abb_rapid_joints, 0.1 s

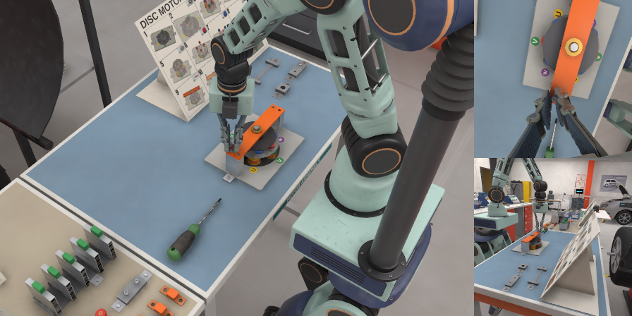R joints -40 16 -44 134 20 36 42, 359 -1 96, -1 0 -100, -88 -48 0, 9. Torso joints 389. Base. Camera -149 731 1039, 37 -55 -75, -82 -57 1
MoveAbsJ [-40.0,16.4,-44.2,134.3,20.1,36.0,41.9], vmax, fine, tool0;
g_MoveTo 9.0;
Set_torso [389.3];
Set_base [0.0,0.0,0.0];

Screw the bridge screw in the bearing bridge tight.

MoveAbsJ [-40.2,16.4,-44.2,134.2,19.8,35.8,41.8], vmax, fine, tool0;
g_MoveTo 0.2;
Set_base [-0.1,-0.2,0.0];
